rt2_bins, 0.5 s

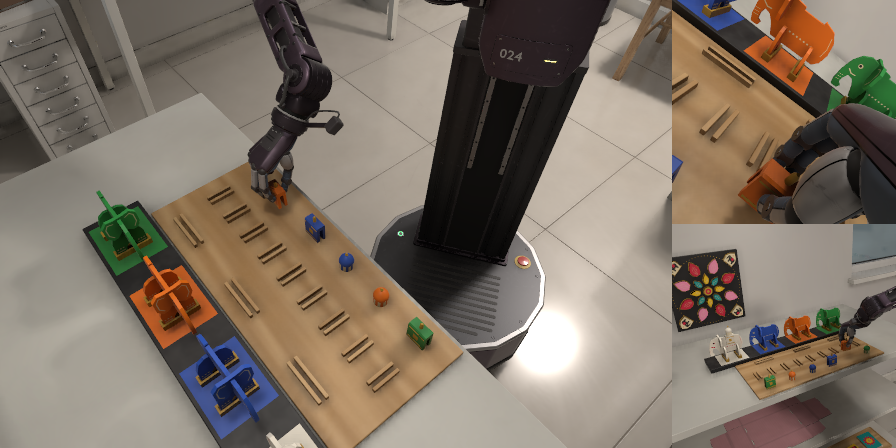R 354 -371 850, 9 8 -99, 82 -57 3, 14, tips 13 26 104, 20 54 105, 6 52 106, -8 34 52, -17 33 47. Base. Camera 909 -85 1536, -59 -19 -79, -29 96 -1

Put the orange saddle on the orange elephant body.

0 209 97 164 125 131 128 255 128 128 128 128 127 127 128 127 127 128 128 126 128 128 125 128 128 128
